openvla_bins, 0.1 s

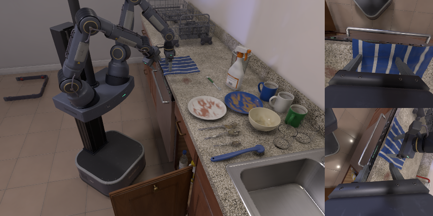R -36 -277 1373, 29 29 91, 56 -82 8, 60. L 43 -303 1565, 0 78 63, -20 -61 77, 100. Camera 1555, 0 -78 -62

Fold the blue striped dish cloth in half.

129 128 135 134 130 127 139 126 126 130 123 126 123 139
